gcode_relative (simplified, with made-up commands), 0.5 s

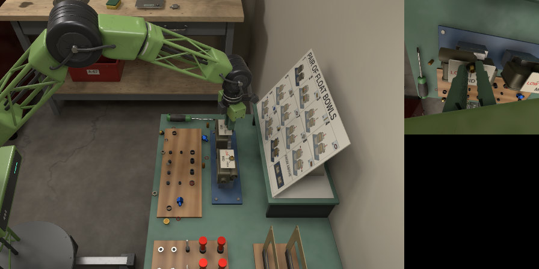R 999 42 1011, 0 -1 -100, 23 -97 0, 16. Base. Camera 740 -722 1866, 14 65 -75, 98 -20 1

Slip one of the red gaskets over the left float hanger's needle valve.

G91 G1 X-31.2 Y-21.7 Z26.9 A17.5 B-10.3 C-18.2 S19.9
